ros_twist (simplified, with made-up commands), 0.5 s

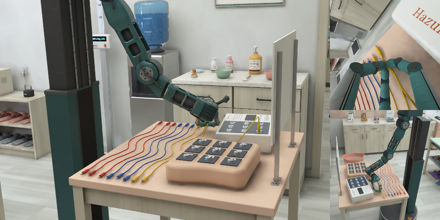R 361 268 40, -23 70 -68, 22 -65 -73, 4, tips 0 -7 148, 11 6 150, -10 6 151. Base. Camera 911 -1449 552, -39 89 -24, 92 39 -4

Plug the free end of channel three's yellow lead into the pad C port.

twist: {linear: {x: 0.000, y: 0.000, z: 0.008}, angular: {x: 0.00, y: 0.00, z: 0.00}}
gripper: {position: 0.000}
thumb: {thumb_x: 0.000, thumb_y: 0.000, thumb_z: 0.000}
index: {index_x: 0.000, index_y: 0.000, index_z: 0.000}
middle: {middle_x: 0.000, middle_y: 0.000, middle_z: 0.000}
cmd_vel: {linear: {x: 0.000, y: 0.000}, angular: {z: 0.000}}
